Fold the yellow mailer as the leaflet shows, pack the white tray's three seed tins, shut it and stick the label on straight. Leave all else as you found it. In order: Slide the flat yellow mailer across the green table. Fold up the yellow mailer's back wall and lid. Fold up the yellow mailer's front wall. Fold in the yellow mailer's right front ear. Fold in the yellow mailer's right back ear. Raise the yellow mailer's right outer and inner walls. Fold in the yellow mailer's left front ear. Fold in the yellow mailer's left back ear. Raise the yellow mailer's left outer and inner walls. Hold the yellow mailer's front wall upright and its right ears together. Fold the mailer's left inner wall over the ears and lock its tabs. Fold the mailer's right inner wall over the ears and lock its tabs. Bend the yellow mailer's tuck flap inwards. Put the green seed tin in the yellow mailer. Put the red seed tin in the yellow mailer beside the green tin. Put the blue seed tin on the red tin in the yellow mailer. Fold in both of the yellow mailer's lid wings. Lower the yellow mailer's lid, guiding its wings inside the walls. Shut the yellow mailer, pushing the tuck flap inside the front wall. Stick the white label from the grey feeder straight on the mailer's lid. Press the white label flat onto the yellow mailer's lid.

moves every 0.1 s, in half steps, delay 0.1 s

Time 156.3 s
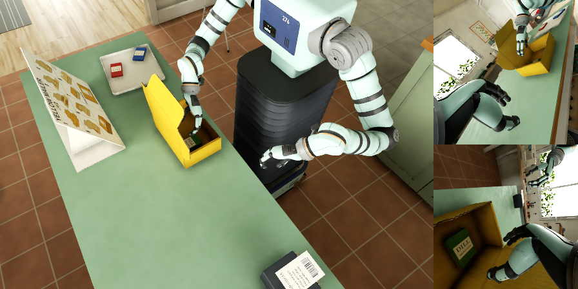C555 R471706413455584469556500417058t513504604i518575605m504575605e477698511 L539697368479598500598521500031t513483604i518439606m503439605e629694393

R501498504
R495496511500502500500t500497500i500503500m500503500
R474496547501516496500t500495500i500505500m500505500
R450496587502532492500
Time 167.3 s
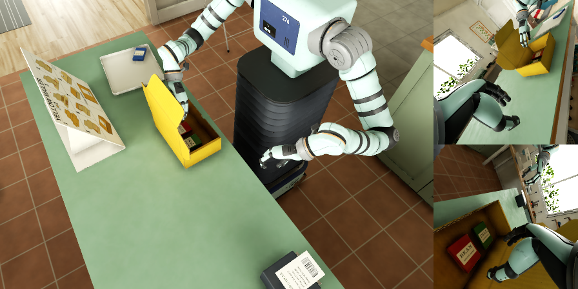C555 R460706429469593479556500417058t513504605i518575605m503574605e471695520 L539697369479598500598521500031t513483604i518439606m503439605e629694393

R468494566500536500500
R452494596500554500500e513518575
R448494605500558500500e519518575
R447494602500558500500t500499500e518510572
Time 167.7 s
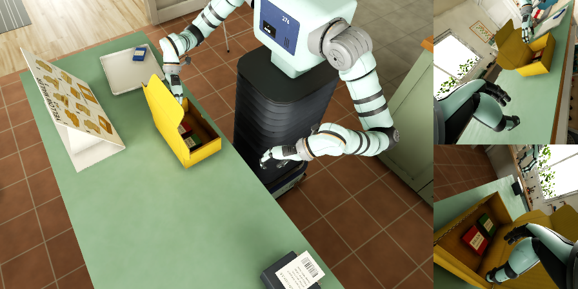C555 R452706444464593489530500404067t513500605i518579605m503580605e473699534 L539697369479598500598521500031t513483604i518439606m503439605e629694393

R445496600500560500500e517506566
R444496598502560500500e519504558
R442496597502558500500e519502550
R437496598502560500500e516500543
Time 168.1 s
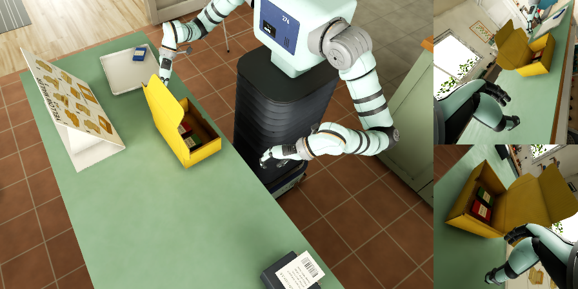C555 R440705466463593505485500401068t513499605i518579605m503580605e477699548 L539697369479598500598521500031t513483604i518439606m503439605e629694393

R435498598502560500500e514502534
R436498596501560502500
R438500596501560502500
R446504598502558500500
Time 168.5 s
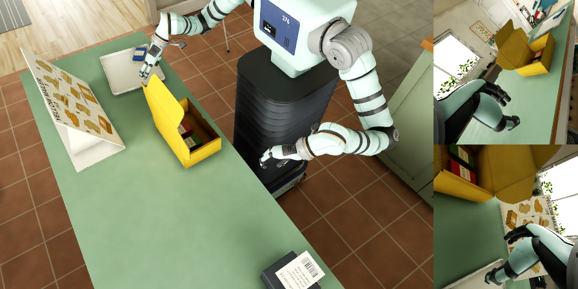C555 R426705488469593521443500418068t513499605i518579605m503580605e480699555 L539697369479598500598521500031t513483604i518439606m503439605e629694393

R453510600502558500500
R463516602501558502500
R472522606502558500500
R480526608502558500500
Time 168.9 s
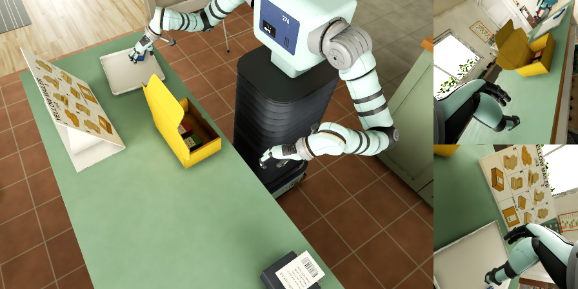C555 R416708510481593532414500450068t513499605i518579605m503580605e485701560 L539697369479598500598521500031t513483604i518439606m503439605e629694393

R488532610502558500500
R492534611502558500500
R494534612502558500500
R496528585502544500500
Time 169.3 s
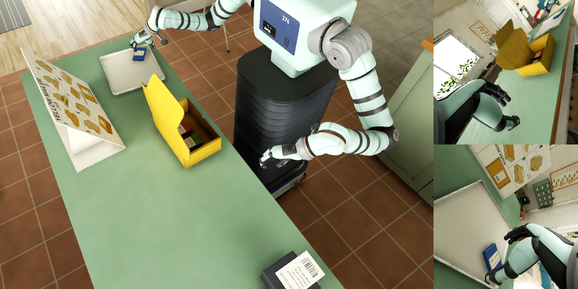C555 R414715535497593537400500491068t513499605i518579605m503580605e492703563 L539697369479598500598521500031t513483604i518439606m503439605e629694393

R501514539502520500500
R502502511
hold
hold
